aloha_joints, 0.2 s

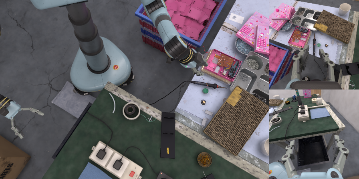R joints 4 30 88 77 -48 125, 544 -307 870, 68 54 -50, 60 -80 -3, 104. L joints 20 23 102 -16 -103 51, 496 501 969, 22 61 -76, 89 -44 -10, 33. Torso joints 497. Camera 789 122 1848, -30 7 -95, 24 97 -1
[0.347, 0.397, 1.780, -0.272, -1.804, 0.894, 0.32, 0.069, 0.516, 1.541, 1.336, -0.844, 2.178, 1.00, 0.497]

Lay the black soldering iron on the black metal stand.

[0.353, 0.403, 1.794, -0.267, -1.816, 0.892, 0.32, 0.069, 0.525, 1.558, 1.335, -0.843, 2.192, 1.00, 0.473]
